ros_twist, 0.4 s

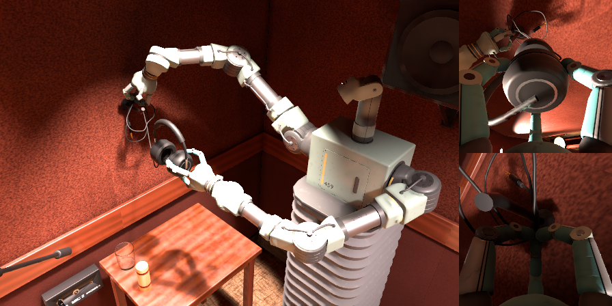R 367 -780 659, 17 -59 -79, 18 -77 61, 2, tips 0 -11 133, 7 5 133, -7 5 134. L 420 -444 552, 5 -100 6, 0 -6 -100, 81, tips 0 49 146, 42 -24 146, -42 -24 146. Camera 1081 485 1333, -58 -60 -55, -72 70 0

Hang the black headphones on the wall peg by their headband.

right_twist: {linear: {x: 0.000, y: -0.003, z: -0.001}, angular: {x: 0.00, y: 0.00, z: 0.00}}
right_gripper: {position: 0.000}
right_thumb: {thumb_x: 0.000, thumb_y: 0.000, thumb_z: 0.000}
right_index: {index_x: 0.000, index_y: 0.000, index_z: 0.000}
right_middle: {middle_x: 0.000, middle_y: 0.000, middle_z: 0.000}
left_twist: {linear: {x: 0.000, y: 0.000, z: 0.000}, angular: {x: 0.00, y: 0.00, z: 0.00}}
left_gripper: {position: 0.066}
left_thumb: {thumb_x: 0.000, thumb_y: 0.000, thumb_z: 0.000}
left_index: {index_x: 0.000, index_y: 0.000, index_z: 0.000}
left_middle: {middle_x: 0.000, middle_y: 0.000, middle_z: 0.000}
